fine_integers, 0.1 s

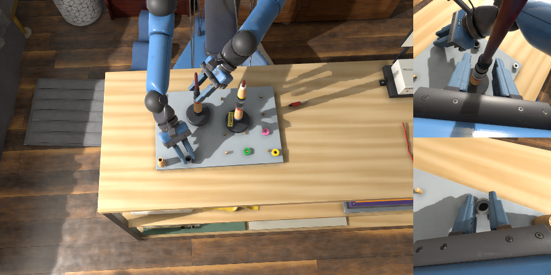R 699 -181 35, 66 40 -64, 52 -86 0, 24. L 532 -138 182, 36 -67 -64, -88 -48 0, 37. Base. Camera 1129 -135 1290, -37 2 -93, 5 100 0
69936,-18066,3530,-25580,-7101,-11967,2365,53162,-13848,18179,21584,-12867,10045,3668,0,0,0

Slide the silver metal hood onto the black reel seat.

69758,-18062,5189,-25581,-7102,-11968,0,52360,-12508,18343,21583,-12866,10047,3668,5,2,2
